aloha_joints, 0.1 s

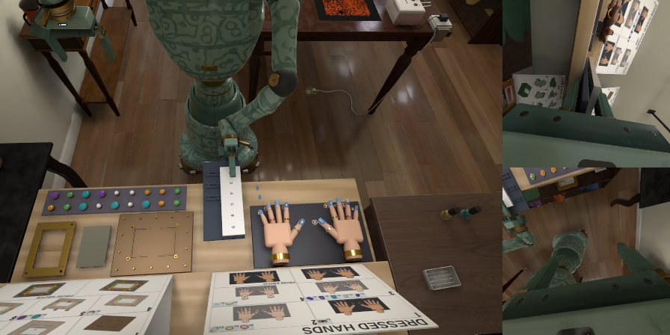R joints 123 68 -86 124 -116 136 -171, 357 -295 1142, -1 1 -100, 1 -100 -1, 110. L joints 70 3 -139 75 22 -119 93, 543 78 791, 100 4 0, 0 0 100, 27. Torso joints 315. Base. Camera 984 73 1682, -47 7 -88, 5 100 5
[1.213, 0.058, -2.429, 1.312, 0.378, -2.080, 1.615, 0.24, 2.145, 1.184, -1.501, 2.164, -2.027, 2.365, -2.988, 1.00, 0.315, 0.000, 0.000, 0.000]

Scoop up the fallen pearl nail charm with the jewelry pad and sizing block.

[1.213, 0.058, -2.429, 1.311, 0.378, -2.078, 1.615, 0.24, 2.145, 1.183, -1.501, 2.163, -2.027, 2.365, -2.988, 1.00, 0.315, 0.000, 0.000, 0.000]
